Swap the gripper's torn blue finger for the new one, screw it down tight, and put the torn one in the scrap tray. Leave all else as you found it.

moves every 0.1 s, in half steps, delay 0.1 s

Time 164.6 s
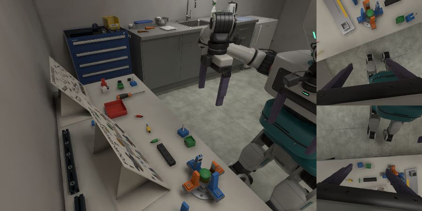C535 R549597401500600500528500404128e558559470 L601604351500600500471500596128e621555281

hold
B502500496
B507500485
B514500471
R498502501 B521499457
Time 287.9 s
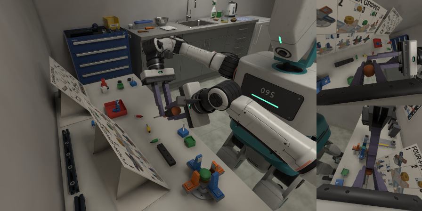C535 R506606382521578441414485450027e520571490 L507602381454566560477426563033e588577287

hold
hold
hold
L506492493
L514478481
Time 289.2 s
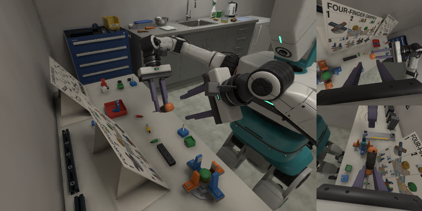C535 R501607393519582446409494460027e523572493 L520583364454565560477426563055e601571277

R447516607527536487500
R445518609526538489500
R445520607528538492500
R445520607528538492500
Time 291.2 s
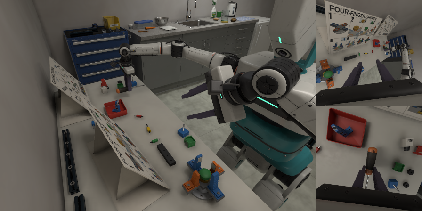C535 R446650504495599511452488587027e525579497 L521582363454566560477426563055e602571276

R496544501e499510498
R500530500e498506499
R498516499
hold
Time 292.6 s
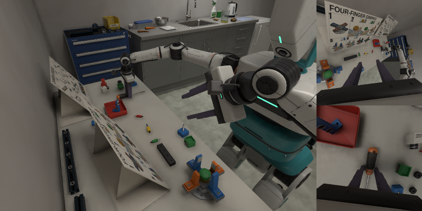C535 R445657505493599512453486587040e524581497 L521582363454566560477426563055e602571276

R505430491
R507410490
R508402488
R508406488
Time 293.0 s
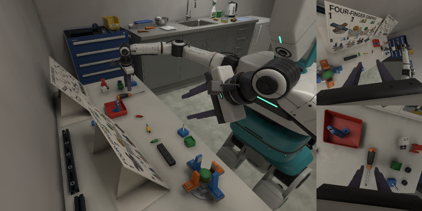C535 R446641503493599512453486587040e526578498 L521582363454566560477426563055e602571276

R505426489
R504450493
R502476499
hold
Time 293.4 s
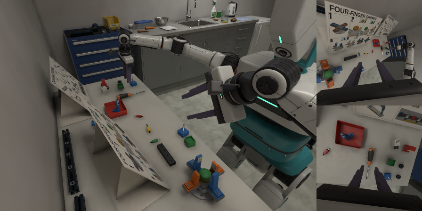C535 R447627501493599512453486587040e526575497 L521582363454566560477426563055e602571276

hold
hold
hold
hold
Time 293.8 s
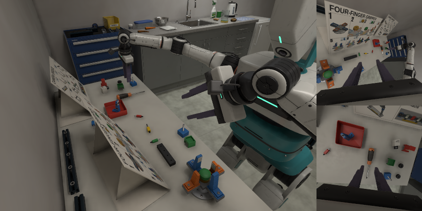C535 R447627501493599512453486587040e526574497 L521582363454566560477426563055e602571276

hold
hold
hold
hold
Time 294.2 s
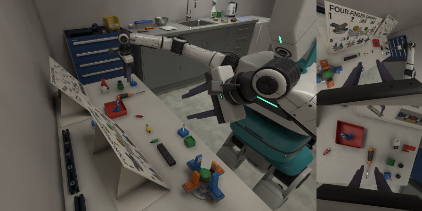C535 R447627501493599512453486587040e526574497 L521582363454566560477426563055e602571276

done
